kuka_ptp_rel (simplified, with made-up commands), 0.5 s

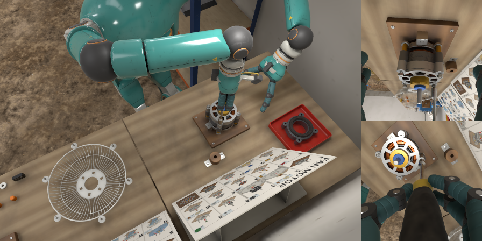R joints 147 47 -99 80 124 -89 107, 524 -49 253, 0 0 -100, 66 -75 0, 15, tips 0 -17 145, 12 15 146, -12 16 146. L joints 119 70 -90 92 -45 65 23, 527 108 133, -13 -56 -82, 97 -24 1, 126, tips 0 75 146, 12 -74 147, -12 -74 147. Torso joints 388. Base. Camera 762 -419 930, -36 30 -88, 68 73 -3

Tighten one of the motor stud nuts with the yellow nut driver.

R: PTP_REL {A1 -5.60, A2 0.10, A3 9.10, A4 -0.92, A5 -5.64, A6 -4.86, A7 -61.91}
R: GRIP(0.5)
